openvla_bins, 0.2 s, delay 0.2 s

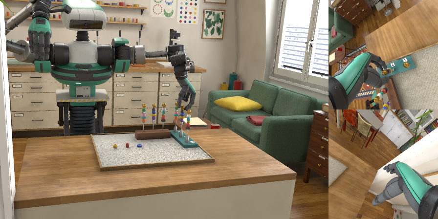R -443 -205 1264, -5 97 25, 30 25 -92, 96, tips 15 -12 123, 21 106 124, 4 106 125, -13 107 122, -28 104 102. L 89 -15 1608, -34 94 5, -79 -26 -56, 24, tips 15 -27 124, 24 -66 125, 6 -67 125, -10 -40 66, -21 -39 59. Base. Camera 563, 5 -97 -25

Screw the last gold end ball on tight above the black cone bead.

128 128 128 128 128 128 255 128 128 128 128 128 128 128 128 128 128 128 128 128 128 128 128 128 128 130 90 117 38 128 126 128 128 130 128 128 130 128 128 128 128 128 128 128 128 128 128
